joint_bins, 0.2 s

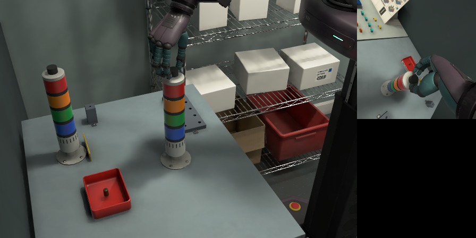R joints 23 38 0 115 -96 -30 49, 499 -79 303, 1 -1 -100, 86 51 0, 34, tips 15 22 124, 24 71 125, 6 71 125, -10 40 66, -22 39 60. Torso joints 946. Base. Camera 803 772 833, -28 -75 -60, -93 36 -2

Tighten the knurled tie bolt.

125 141 119 98 69 79 118 90 128 128 128 128 128 128 128 128 128 128 128 128 128 128 128 128 128 128 128
